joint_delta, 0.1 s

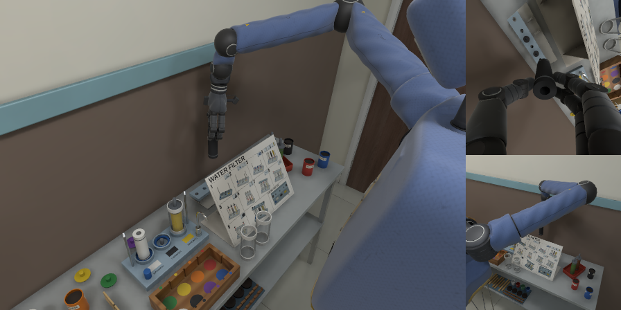R joints 113 35 -112 103 -70 14 11, 798 -152 1192, 8 12 -99, -84 54 0, 28, tips 0 -26 176, 15 26 177, -15 24 178. Torso joints 845. Base. Camera 51 558 1822, 54 -60 -58, -74 -68 2

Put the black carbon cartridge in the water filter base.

R499463511502507509493485t500510497i500493498m500492498 B500500500
